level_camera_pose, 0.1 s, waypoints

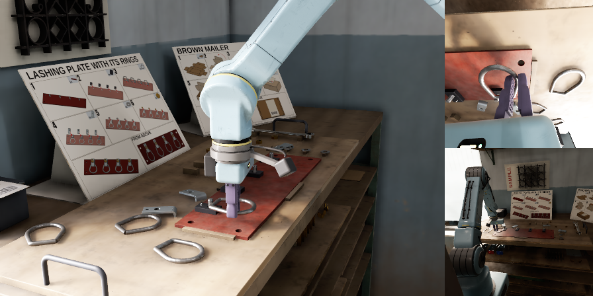R 12 314 764, 0 100 1, -25 1 -97, 8. Base. Camera 1187, 0 26 96, 100 2 0
R503578441500600501475501403008 B500500500

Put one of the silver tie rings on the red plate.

R505580444500600500473500404000
